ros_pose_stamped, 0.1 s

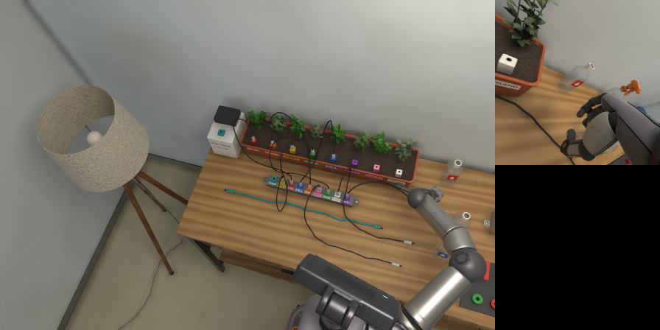R 604 -223 942, -1 1 -100, 76 -65 -2, 15, tips 14 20 90, 14 59 91, 6 37 63, -8 34 56. Base. Camera -79 6 2460, 38 27 -89, 33 -93 -15
pose: {position: {x: 0.6038, y: -0.2230, z: 0.9423}, orientation: {x: -0.908, y: -0.419, z: 0.005, w: 0.007}}
gripper: {position: 0.0148}
thumb: {thumb_x: 0.0139, thumb_y: 0.0201, thumb_z: 0.0904}
index: {index_x: 0.0141, index_y: 0.0586, index_z: 0.0914}
middle: {middle_x: 0.0055, middle_y: 0.0365, middle_z: 0.0626}
ring: {ring_x: -0.0082, ring_y: 0.0336, ring_z: 0.0558}
base: {forward: 0.0000, left: 0.0000, turn_left: 0.000}

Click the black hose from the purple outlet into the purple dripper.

pose: {position: {x: 0.6121, y: -0.2312, z: 0.9096}, orientation: {x: -0.905, y: -0.412, z: 0.097, w: -0.043}}
thumb: {thumb_x: 0.0136, thumb_y: 0.0203, thumb_z: 0.0906}
index: {index_x: 0.0141, index_y: 0.0585, index_z: 0.0914}
middle: {middle_x: 0.0055, middle_y: 0.0365, middle_z: 0.0627}
ring: {ring_x: -0.0082, ring_y: 0.0338, ring_z: 0.0553}
base: {forward: 0.0000, left: 0.0001, turn_left: 0.000}
